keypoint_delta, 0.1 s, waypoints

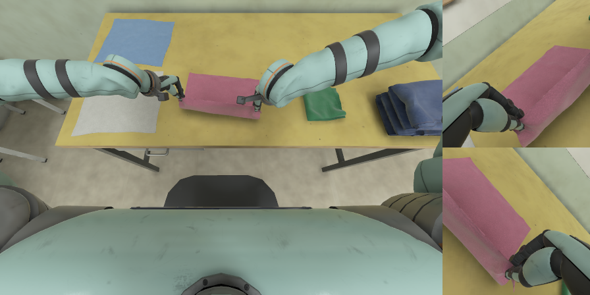R 119 434 288, -1 99 -15, 10 15 98, 0, tips 12 37 104, 18 43 105, 3 41 104. L -138 432 324, 24 97 -9, -29 -2 -96, 0, tips 8 -41 104, 19 -40 105, 3 -46 107. Base. Head 0 63. Camera 1325, 0 95 32, 100 0 0

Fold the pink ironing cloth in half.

R505486538497495481497498481t505531481i497478488m502490494 L504487539497495473497499473t510466480i495523486m502516491 B500500500 E500499
